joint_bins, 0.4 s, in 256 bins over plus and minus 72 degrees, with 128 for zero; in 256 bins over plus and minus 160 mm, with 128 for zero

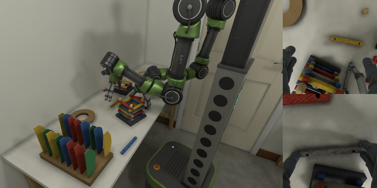R joints -63 3 97 -27 -68 -127, 326 177 798, -3 11 -99, -96 -27 0, 118, tips 0 -68 146, 12 67 147, -12 67 147. L joints 27 -5 122 46 -110 98, 423 305 903, 12 1 -99, 31 -95 3, 126, tips 0 75 145, 12 -74 147, -12 -74 147. Torso joints 635. Base. Camera -204 877 1381, 52 -70 -50, -78 -62 5

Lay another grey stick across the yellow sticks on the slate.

130 129 136 128 118 125 208 128 129 128 128 128 128 128 128 128 128 128 128 128 128 128 255 128 128 128 128 128 128 128 128 128 128 128 128 128
